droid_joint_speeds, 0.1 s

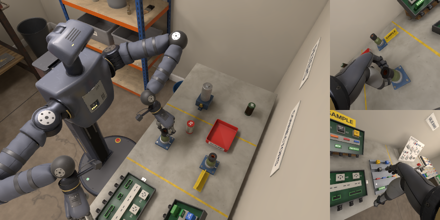R joints 66 89 -47 135 -114 99 -100, 402 -401 237, 0 0 -100, 77 -64 0, 96, tips 15 -12 123, 21 106 124, 4 106 125, -13 107 122, -28 104 102. L joints 111 34 -122 133 50 -71 107, 439 98 110, -1 1 -100, -100 5 1, 31, tips 15 -23 124, 24 -69 125, 6 -69 125, -10 -40 61, -21 -39 55. Torso joints 730. Base. Camera 738 -434 1141, -29 51 -81, 87 50 0

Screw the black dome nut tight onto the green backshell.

[-0.01, -0.01, -0.01, 0.00, -0.02, 0.00, 0.01, 0.00, 0.000, 0.000, 0.000, 0.000, 0.000, 0.000, 0.000, 0.000, 0.000, 0.000, 0.000, 0.000, 0.000, 0.000, 0.000, 0.28, 0.49, -0.45, -0.21, 0.20, 1.73, -2.19, 0.83, 0.000, 0.000, 0.000, 0.000, 0.000, 0.000, 0.000, 0.000, 0.000, 0.000, -0.004, -0.015, 0.000, 0.000, 0.000, 0.005, 0.000, 0.000, 0.00]
